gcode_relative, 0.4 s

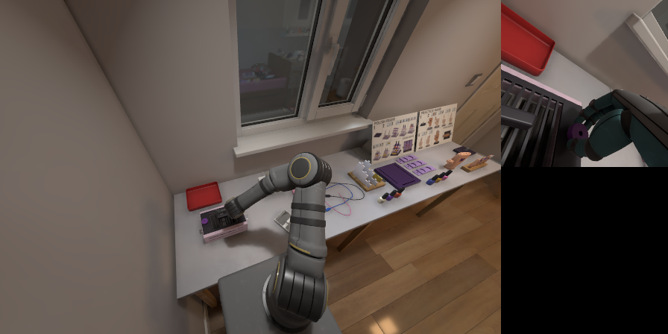R 454 40 92, 0 0 -100, 89 -45 0, 20, tips 13 22 105, 20 53 105, 5 55 105. Base. Camera 16 133 819, 68 -24 -70, -33 -94 0

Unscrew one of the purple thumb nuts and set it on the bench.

G91 G1 X-0.7 Y0.2 Z0.2 A0.2 B0.1 C47.7 S4.9
M100 (middle) 0.8 0.2 1.1
